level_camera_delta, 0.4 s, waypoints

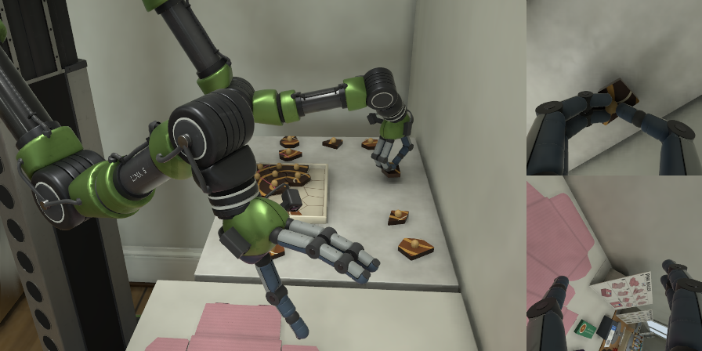R 54 420 483, 69 53 -49, 44 -85 -30, 126, tips 0 -75 146, 12 74 147, -12 74 147. L 301 656 1246, -3 100 -2, 80 3 60, 5, tips 0 11 128, 12 -12 130, -12 -11 130. Base. Camera 687, -2 47 88, 100 4 0

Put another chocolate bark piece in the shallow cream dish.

R499500500i500500500m500500500 L431476509500500500495t500496498i500504498m500503498 B500500500
